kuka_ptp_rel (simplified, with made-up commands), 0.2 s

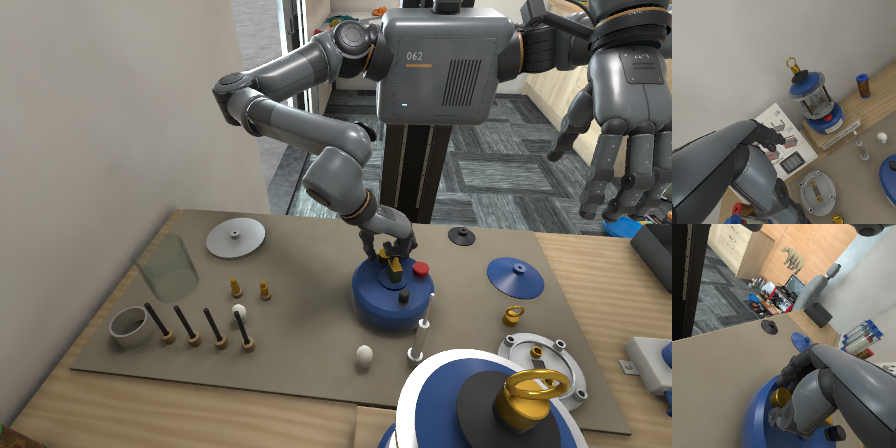R joints 51 65 -50 110 109 -70 -56, 497 -125 88, 1 0 -100, -24 97 0, 30, tips 17 24 124, 26 70 124, 6 70 125, -13 40 66. L joints 94 60 -60 89 -104 85 -130, 600 79 340, 0 0 -100, -100 0 0, 96, tips 17 13 122, 29 -106 123, 6 -107 125, -18 -107 121. Torso joints 652. Base. Camera 952 -176 562, -75 -7 -66, -8 100 -2

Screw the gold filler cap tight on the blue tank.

R: PTP_REL {A1 4.20, A2 -6.89, A3 -1.00, A4 -7.92, A5 2.99, A6 -14.38, A7 -17.76}
R: GRIP(27.4)
R: SET_thumb({thumb_x -0.1, thumb_y 1.9, thumb_z 0.0})
R: SET_index({index_x 0.1, index_y -1.7, index_z 0.0})
R: SET_middle({middle_x 0.0, middle_y -1.4, middle_z 0.4})
L: PTP_REL {A1 0.10, A2 0.14, A3 0.07, A4 0.39, A5 0.02, A6 0.16, A7 0.25}
